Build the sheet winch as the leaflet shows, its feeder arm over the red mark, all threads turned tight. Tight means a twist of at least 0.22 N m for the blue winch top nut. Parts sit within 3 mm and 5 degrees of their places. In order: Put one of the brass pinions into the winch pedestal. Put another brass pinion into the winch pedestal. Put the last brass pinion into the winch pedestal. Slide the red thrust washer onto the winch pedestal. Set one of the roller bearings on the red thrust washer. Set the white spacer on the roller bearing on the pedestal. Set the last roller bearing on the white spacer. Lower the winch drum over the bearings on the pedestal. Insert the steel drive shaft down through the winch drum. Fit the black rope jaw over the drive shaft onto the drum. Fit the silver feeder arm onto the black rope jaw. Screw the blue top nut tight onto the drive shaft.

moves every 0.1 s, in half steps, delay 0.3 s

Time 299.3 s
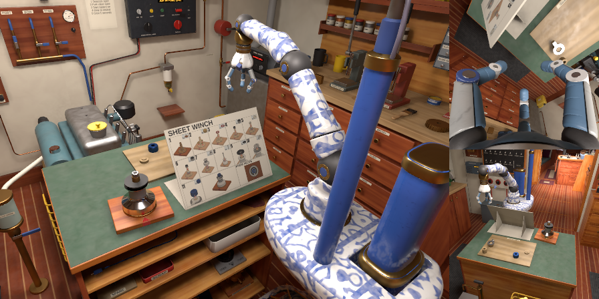C532 R521615561500600501425500566065t500459646i535520647m465520647e558570491

B488466522
B487462525
B487459527
B486456528
B485453530
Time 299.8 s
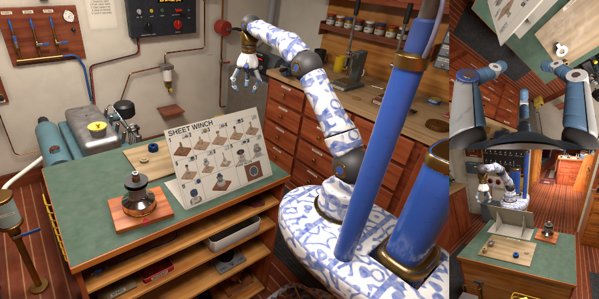C532 R526616560500600501421500561065t500459646i535520647m465520647e568570492

B483450532
B483449533
B483448534
B483448534
B483447534
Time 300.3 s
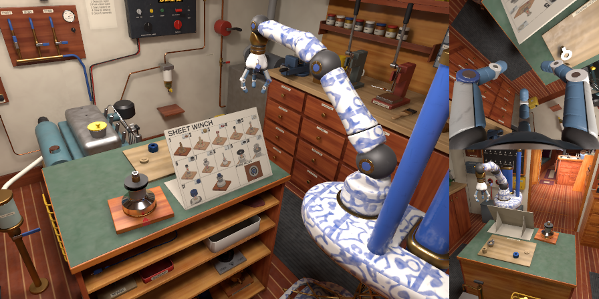C532 R536615560500600501415500553065t500459646i535520647m465520647e585570497

B481445532
B482445533
B482445532
B484450534
R492498508 B485454533
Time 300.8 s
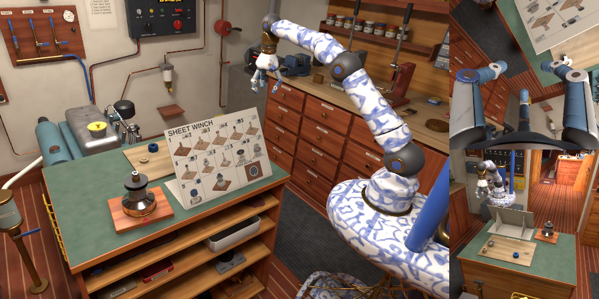C532 R546614556500600502409499541065t500459646i535520647m465520647e602573506

R489502515 B485455531
B486457529
R492498507 B487461526
B489465523
R489500508500500500500 B490468521
